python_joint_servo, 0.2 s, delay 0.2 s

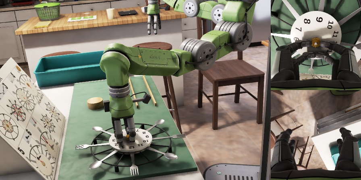R joints 32 18 68 31 107 162 -14, 516 -465 985, 0 0 -100, 0 100 0, 126, tips 18 -74 147, 18 74 147, -18 74 147, -18 -74 147. L joints 47 15 52 39 50 -134 -62, 435 575 865, 0 1 -100, -42 91 0, 19, tips 18 17 131, 18 -18 131, -18 -6 130, -18 6 130. Torso joints 675. Base. Camera 170 1389 1362, 24 -90 -37, -97 -23 -8
right.servo_j([0.553, 0.320, 1.194, 0.541, 1.874, 2.833, -0.250])
right.gripper.move(0.126)
right.move_thumb(0.018, -0.074, 0.147)
right.move_index(0.018, 0.074, 0.147)
right.move_middle(-0.018, 0.074, 0.147)
right.move_ring(-0.018, -0.074, 0.147)
left.servo_j([0.818, 0.264, 0.911, 0.679, 0.868, -2.343, -1.090])
left.gripper.move(0.019)
left.move_thumb(0.018, 0.017, 0.131)
left.move_index(0.018, -0.018, 0.131)
left.move_middle(-0.018, -0.006, 0.130)
left.move_ring(-0.018, 0.006, 0.130)
torso.move(0.675)
base.move(0.000, 0.000, 0.000)

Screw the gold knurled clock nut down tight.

right.servo_j([0.553, 0.320, 1.195, 0.540, 1.874, 2.833, -0.250])
left.servo_j([0.804, 0.248, 0.867, 0.769, 0.905, -2.393, -1.558])
left.gripper.move(0.004)
left.move_thumb(0.018, 0.005, 0.124)
left.move_index(0.018, 0.001, 0.121)
left.move_middle(-0.018, 0.010, 0.119)
left.move_ring(-0.018, -0.010, 0.119)
